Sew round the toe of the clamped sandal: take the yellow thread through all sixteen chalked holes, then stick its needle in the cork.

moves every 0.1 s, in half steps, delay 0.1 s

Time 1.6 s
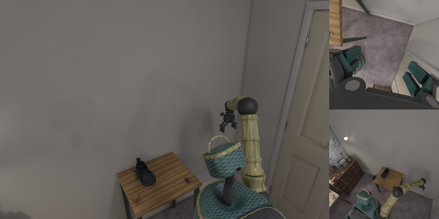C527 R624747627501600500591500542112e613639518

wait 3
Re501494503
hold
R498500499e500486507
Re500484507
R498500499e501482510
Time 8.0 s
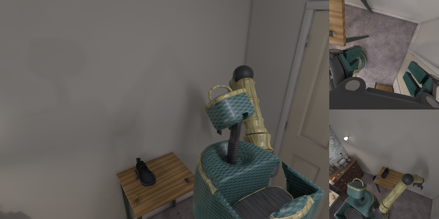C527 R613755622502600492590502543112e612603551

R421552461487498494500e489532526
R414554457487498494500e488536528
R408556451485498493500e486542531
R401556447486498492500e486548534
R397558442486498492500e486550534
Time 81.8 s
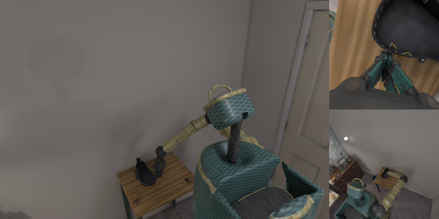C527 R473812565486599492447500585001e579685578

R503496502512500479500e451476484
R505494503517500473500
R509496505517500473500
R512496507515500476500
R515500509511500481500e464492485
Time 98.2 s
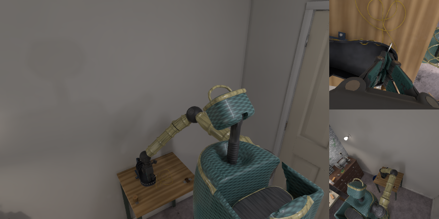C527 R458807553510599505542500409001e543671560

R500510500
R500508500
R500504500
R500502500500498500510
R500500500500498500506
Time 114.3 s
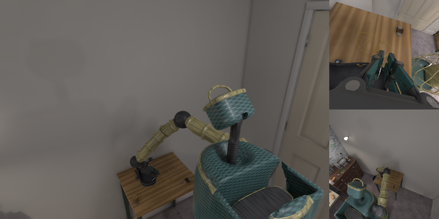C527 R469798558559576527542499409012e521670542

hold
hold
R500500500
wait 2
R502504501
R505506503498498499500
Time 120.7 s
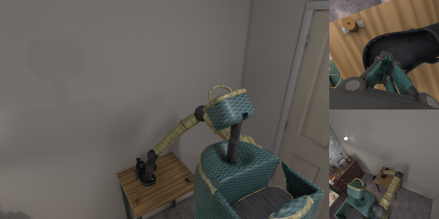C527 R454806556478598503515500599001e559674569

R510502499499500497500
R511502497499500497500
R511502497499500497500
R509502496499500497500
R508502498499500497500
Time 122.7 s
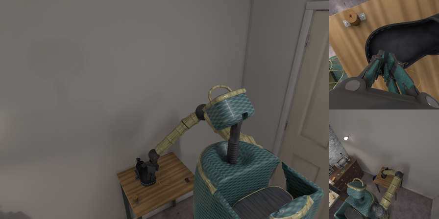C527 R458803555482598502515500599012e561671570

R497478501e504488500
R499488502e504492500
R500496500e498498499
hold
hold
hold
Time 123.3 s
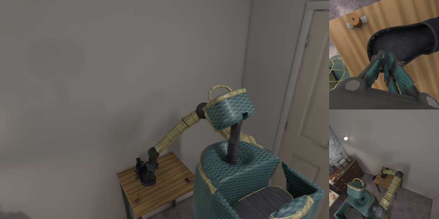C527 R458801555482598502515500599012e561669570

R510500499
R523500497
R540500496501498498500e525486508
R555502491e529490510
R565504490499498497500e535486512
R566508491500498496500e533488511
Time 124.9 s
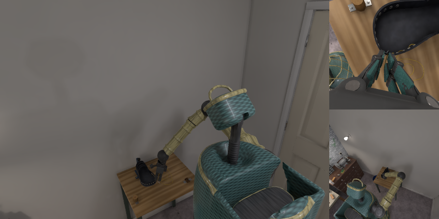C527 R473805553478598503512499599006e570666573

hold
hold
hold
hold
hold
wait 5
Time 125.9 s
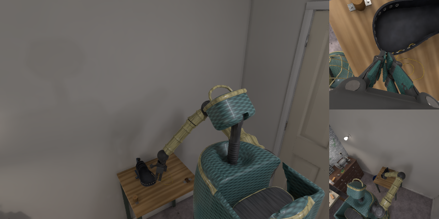C527 R473805553478598503512499599006e570667573

hold
hold
hold
hold
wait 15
R521552496497500486490
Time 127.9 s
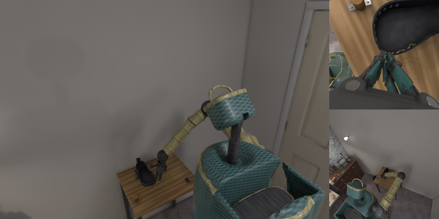C527 R473805553478598503512499599006e570667573

hold
hold
R518550497
hold
hold
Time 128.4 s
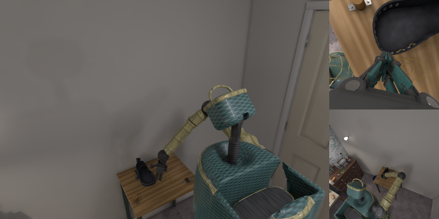C527 R473805553478597503512500599001e571667573

hold
hold
hold
hold
hold
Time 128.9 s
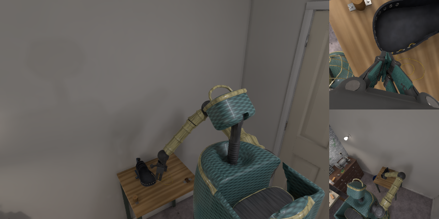C527 R473805553478597503512500599001e571667573

hold
hold
hold
hold
hold
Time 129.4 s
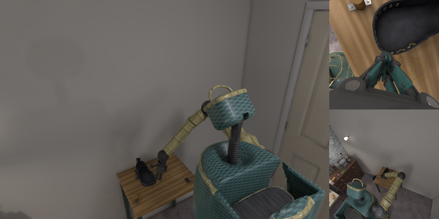C527 R473805553478597503512500599001e571667573

hold
hold
hold
hold
hold
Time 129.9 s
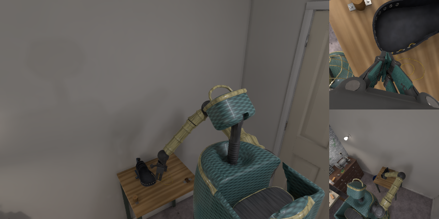C527 R473805553478597503512500599001e571667573

hold
hold
hold
hold
hold
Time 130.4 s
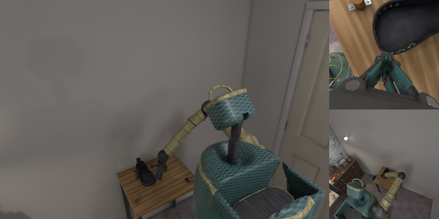C527 R473805553478597503512500599001e571667573

hold
hold
hold
hold
hold
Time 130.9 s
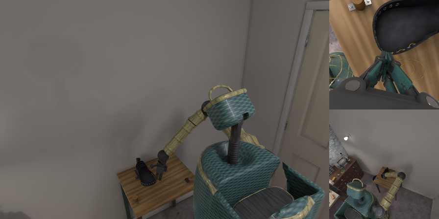C527 R473805553478597503512500599001e571667573

hold
hold
hold
hold
hold
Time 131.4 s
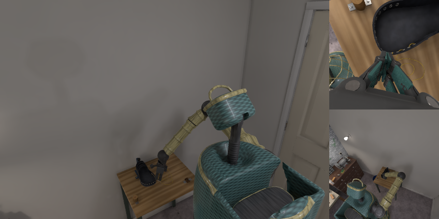C527 R473805553478597503512500599001e571667573

hold
hold
hold
hold
hold
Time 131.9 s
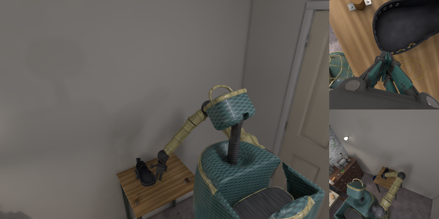C527 R473805553478597503512500599001e571667573

hold
hold
hold
hold
hold
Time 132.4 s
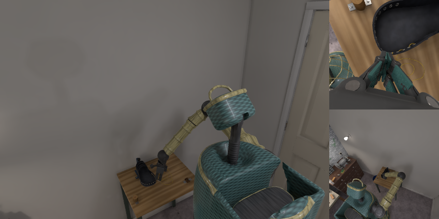C527 R473805553478597503512500599001e571667573

hold
hold
hold
hold
hold
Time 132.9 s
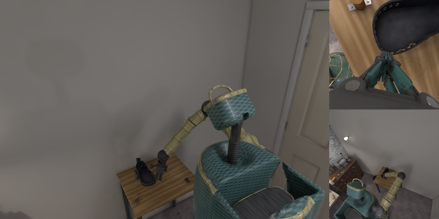C527 R473805553478597503512500599001e571667573

hold
hold
hold
R512536496498500487500
R507524497498500492511e491516499
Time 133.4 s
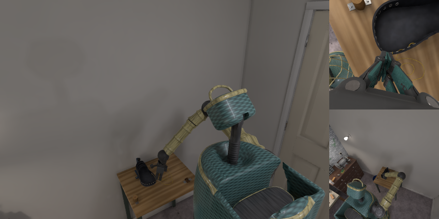C527 R473805553478597503512500599001e571666573

R502510497499500495500e497510501
R497496498499500497500
R494482499
R491472499498500492500
R481472500498500492500
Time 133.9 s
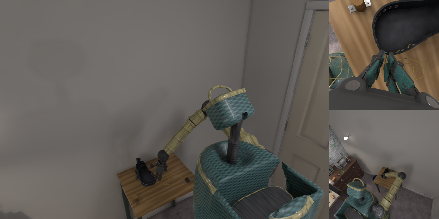C527 R473803553478598503512500599012e571664573

R470478503500500493500
R460484504499500495500e476508493
R458488503
R470494503499500497500
R480496502
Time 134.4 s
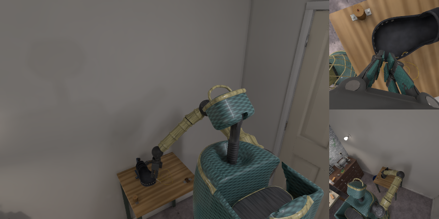C527 R464798553483599502512500599012e565665571

hold
hold
hold
hold
hold
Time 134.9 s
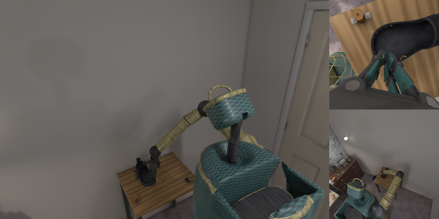C527 R462797554484599502512500599012e564665571

hold
hold
hold
hold
hold
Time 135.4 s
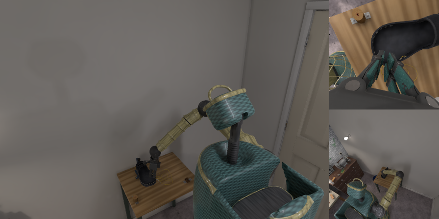C527 R462797554484599502512500599012e564665571

hold
hold
hold
hold
hold
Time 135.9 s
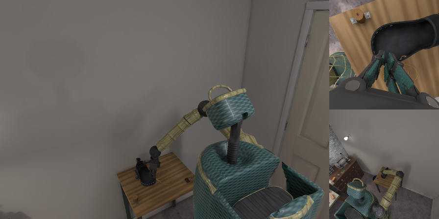C527 R462797554484599502512500599012e564665571

hold
hold
hold
hold
hold
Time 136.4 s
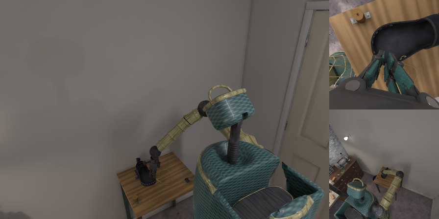C527 R462797554484599502512500599012e564665571

hold
hold
hold
hold
hold
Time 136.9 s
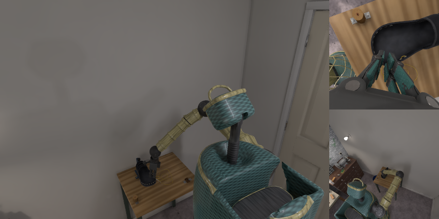C527 R462797554484599502512500599012e564665571

hold
hold
hold
hold
hold
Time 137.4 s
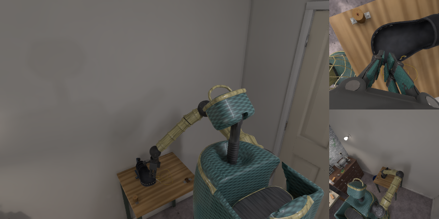C527 R462797554484599502512500599012e564665571

hold
hold
hold
hold
hold
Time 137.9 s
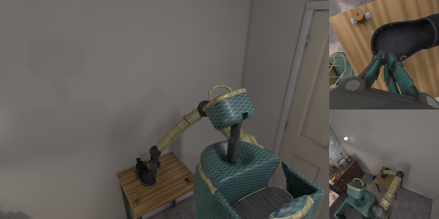C527 R462797554484599502512500599012e564665571

hold
hold
hold
hold
hold
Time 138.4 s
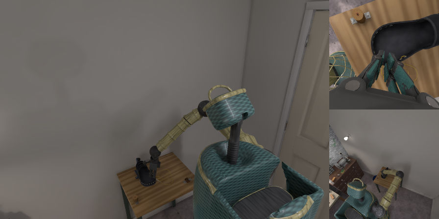C527 R462797554484599502512500599012e564665571

hold
hold
hold
hold
hold
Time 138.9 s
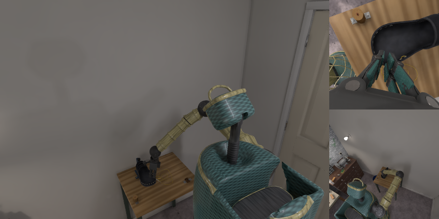C527 R462797554484599502512500599012e564665571

hold
hold
hold
hold
hold
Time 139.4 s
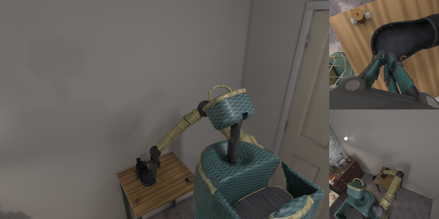C527 R462797554484599502512500599012e564665571

hold
hold
hold
hold
hold
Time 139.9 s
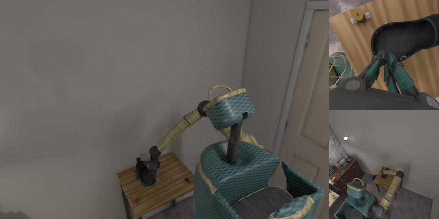C527 R462797554484599502512500599012e564665571

hold
hold
hold
hold
hold
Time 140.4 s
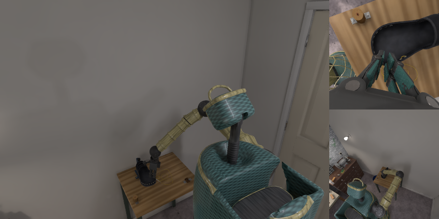C527 R462797554484599502512500599012e564665571

hold
hold
hold
hold
hold
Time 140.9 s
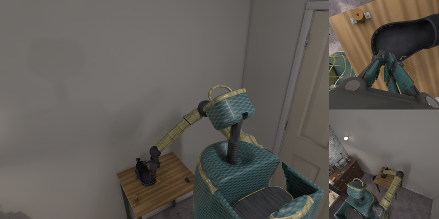C527 R462797554484599502512500599012e564665571

hold
hold
hold
hold
hold
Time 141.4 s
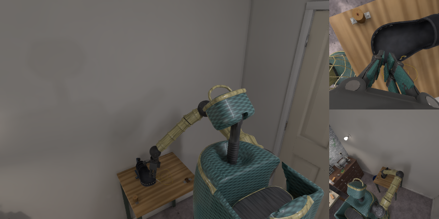C527 R462797554484599502512500599012e564665571

hold
hold
hold
hold
hold
